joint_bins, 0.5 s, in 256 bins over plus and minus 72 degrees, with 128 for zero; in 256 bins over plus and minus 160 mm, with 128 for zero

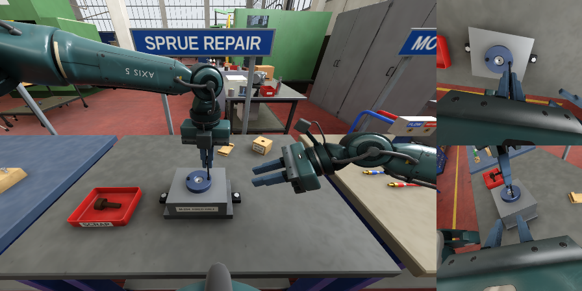R joints 93 71 -90 130 -64 38 -30, 378 -100 168, 19 81 -55, 97 -23 0, 30. L joints 125 16 -112 96 -57 78 66, 421 30 175, -1 1 -100, -6 -100 -1, 4. Torso joints 375. Base. Head 0 34. Camera 117 0 441, 82 0 -57, 0 -100 0

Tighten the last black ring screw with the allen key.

128 128 128 128 128 128 128 70 124 130 132 129 124 131 89 0 128 128 128 128 128 128
